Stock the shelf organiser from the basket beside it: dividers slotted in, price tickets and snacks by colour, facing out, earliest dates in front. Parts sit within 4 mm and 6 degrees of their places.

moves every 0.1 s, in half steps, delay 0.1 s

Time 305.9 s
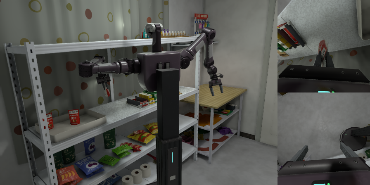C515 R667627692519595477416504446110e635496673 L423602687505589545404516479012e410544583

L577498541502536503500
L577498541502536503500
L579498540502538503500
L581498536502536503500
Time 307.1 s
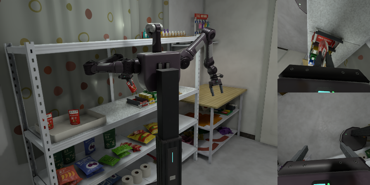C515 R667627692519595477416504446110e635496673 L477602713533589530420509559012e404549639

L576526516504528514500e545478590
Re500502500 L554550513493518520500e553480592
L530568508485510522500e556480585
L515572505484504521500e557476571
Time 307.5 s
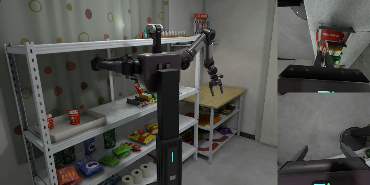C515 R667627692519595477416503446110e635497672 L494609717528593524433501575012e414544660

L504564500487500517500e549484553
L499540498491498512500e537492536
L498520497495500507500e522500522
hold
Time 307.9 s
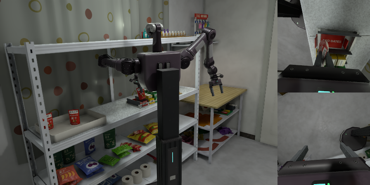C515 R667627692519595477416504446110e635496672 L497623719515598513435500576012e424540672

hold
hold
hold
hold
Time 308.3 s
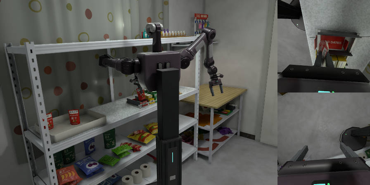C515 R667627692519595477416504446110e635496672 L497623718514598512435499576012e425541672

hold
L498498497
hold
hold
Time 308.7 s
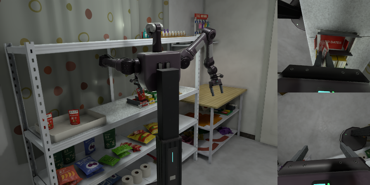C515 R667627692519595477416504446110e635496672 L497623719514598512435499576012e425541672

hold
L498500497497496499500
L496502498497492499500e507492505
L497504499498490501500e511484507
L499508498497490502500
